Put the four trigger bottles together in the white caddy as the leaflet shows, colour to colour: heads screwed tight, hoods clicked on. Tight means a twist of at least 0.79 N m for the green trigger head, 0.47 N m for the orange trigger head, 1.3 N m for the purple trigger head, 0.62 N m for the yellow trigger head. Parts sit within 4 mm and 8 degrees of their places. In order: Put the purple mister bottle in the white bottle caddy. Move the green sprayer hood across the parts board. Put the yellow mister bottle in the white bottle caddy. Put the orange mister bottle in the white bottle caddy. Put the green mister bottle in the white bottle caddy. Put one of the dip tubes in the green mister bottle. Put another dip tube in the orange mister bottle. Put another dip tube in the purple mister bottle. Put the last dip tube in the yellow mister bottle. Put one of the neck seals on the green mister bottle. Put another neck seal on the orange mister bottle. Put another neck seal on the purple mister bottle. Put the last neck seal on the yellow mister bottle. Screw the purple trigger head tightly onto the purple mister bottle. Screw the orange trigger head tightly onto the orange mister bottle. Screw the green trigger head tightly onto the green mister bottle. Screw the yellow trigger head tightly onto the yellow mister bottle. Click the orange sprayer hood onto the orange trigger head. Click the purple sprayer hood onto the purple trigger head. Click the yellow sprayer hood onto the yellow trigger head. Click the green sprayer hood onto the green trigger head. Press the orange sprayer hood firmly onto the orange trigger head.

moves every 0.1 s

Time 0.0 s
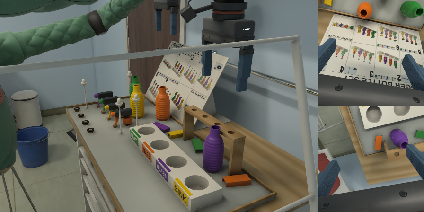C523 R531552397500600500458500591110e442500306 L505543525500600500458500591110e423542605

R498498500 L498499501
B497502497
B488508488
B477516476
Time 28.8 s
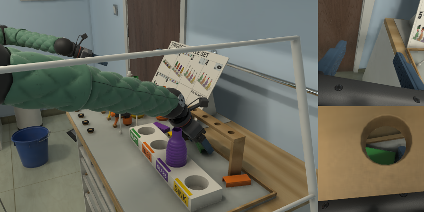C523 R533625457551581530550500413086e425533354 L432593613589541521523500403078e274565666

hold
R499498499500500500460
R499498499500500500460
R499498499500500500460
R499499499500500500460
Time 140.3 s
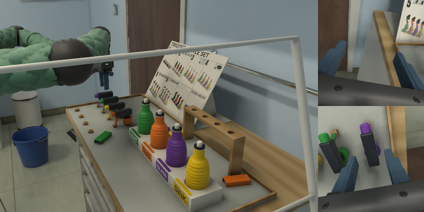C523 R439606551501600500455500589044e440546424 L441602599589541520522500402078e295566667

hold
hold
hold
L500499498
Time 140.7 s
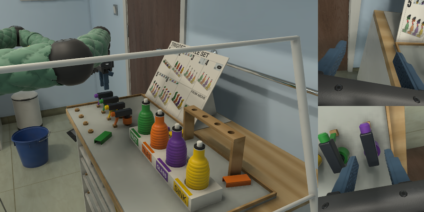C523 R439606551501600500455500589044e440546424 L441602599589541520522500402078e295566667

hold
hold
hold
R504505501500500501500e500506507
R509511503e500509510
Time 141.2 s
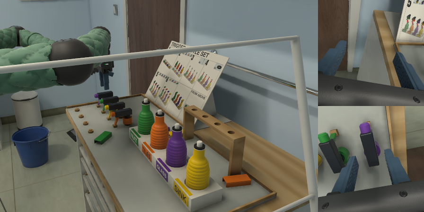C523 R439607551500600500455500589044e440546425 L441602599589541520522500402078e295566667

R509515504
R506516503
R503516501
R500514499
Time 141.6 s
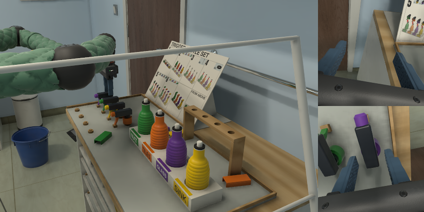C523 R443614553500600500455500589044e440550426 L441602599589541520522500402078e295566667

R499508499
R499502499500501500500 L499498499
hold
hold
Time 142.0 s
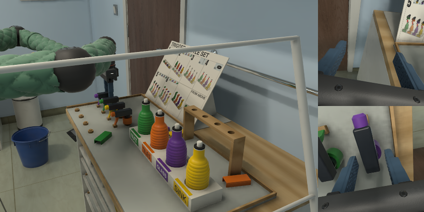C523 R443617553500600500456500590044e440551427 L441602599589541520522500402078e295566667

R499498499500500500460
R499498499500500500460
R499498499500500500460
hold
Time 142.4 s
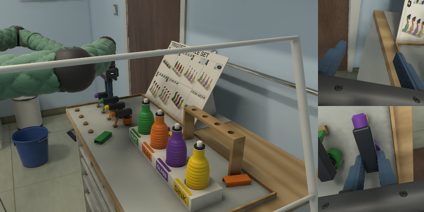C523 R443616553500600500456500590021e440551427 L441602599589541520522500402078e295566667

R499496499
R499486499
R499474498
R500460497500501500500
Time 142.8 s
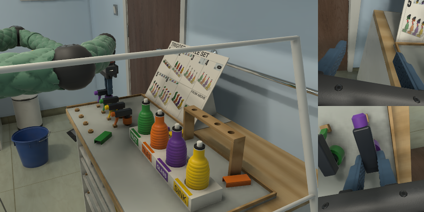C523 R443612553500600500456500590021e440549426 L441602599589541520522500402078e295566667

R501451494500502500500
R505447486500503500500
R511451477500503500500
R517460466500504500500
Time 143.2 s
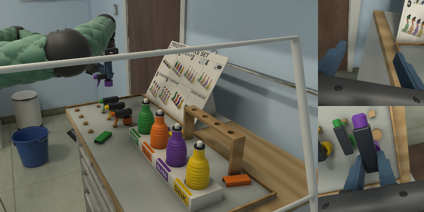C523 R445592548500600500459500591021e439539421 L441602599589541520522500402078e295566667

R521469457500504500500e499487466
R523481452500503500500
R525486450500503500500
R526491449500503500500
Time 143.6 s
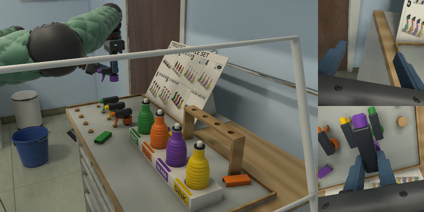C523 R455582529500600500464500593021e438535403 L441602599589541520522500402078e295566667

R526492449500503500500
R525493449500503500500e496501463
R525492448499503500500
R525492448499503500500
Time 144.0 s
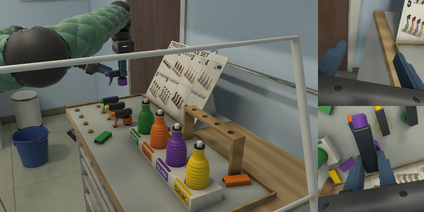C523 R465580507500600500468500595021e436535384 L441602599589541520522500402078e295566667

R525492449500503500500
R526492449500503500500
R525492449
R525492449500502500500e491502471
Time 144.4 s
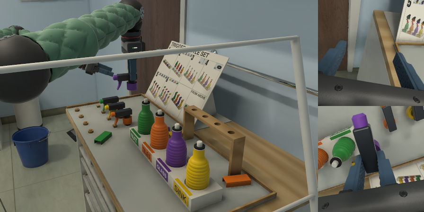C523 R476577486500600500471500596021e431536368 L441602599589541520522500402078e295566667

R525492449500503500500
R525492449500503500500
R526492448500503500500
R526492448499503500500
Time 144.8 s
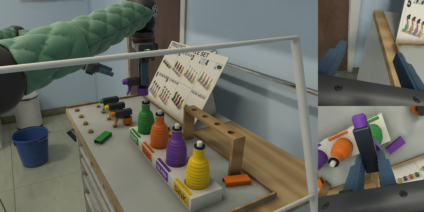C523 R487574465499600501475499597021e426537355 L441602599589541520522500402078e294566667

R526492448499503499500e491502480
R525492449500503499500e491500482
R525491448500503500500e491501483
R525492449500503500500e493503486
